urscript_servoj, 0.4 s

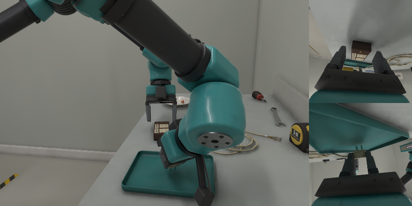R joints 2 54 77 26 64 -119, 673 -158 52, -18 69 -70, -97 -25 0, 29. L joints -7 56 77 8 52 -100, 705 109 41, -10 -43 -90, 98 -22 -1, 72. Camera 557 -607 319, 17 94 -30, 98 -19 -4
servoj([0.0263, 0.9474, 1.3410, 0.4613, 1.1105, -2.0802]) # right
rq_move(177) # right
servoj([-0.1260, 0.9787, 1.3520, 0.1395, 0.9042, -1.7367]) # left
rq_move(60) # left

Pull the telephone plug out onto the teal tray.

servoj([0.0308, 0.9597, 1.3401, 0.4622, 1.1007, -2.0885]) # right
rq_move(255) # right
servoj([-0.1212, 0.8636, 1.3905, 0.1315, 0.9808, -1.7278]) # left
